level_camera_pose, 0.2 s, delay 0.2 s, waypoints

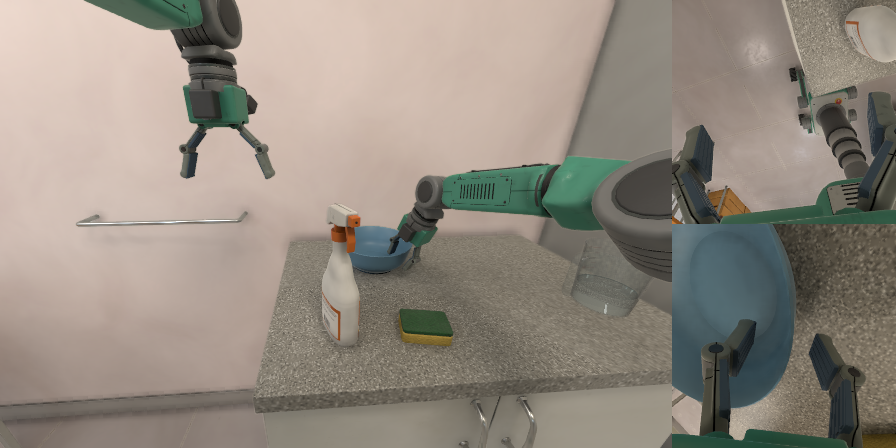R 174 334 608, -23 92 32, 55 39 -74, 50. L -178 79 419, 0 100 0, 100 0 -4, 116. Base. Head 2 21. Camera 466, 0 36 93, 100 0 0
R544583402477592532555539426050 L455520355500600500600500496116 B500500500 E500500

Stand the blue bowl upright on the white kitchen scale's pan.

R544583402477592530556538426010 L456520355
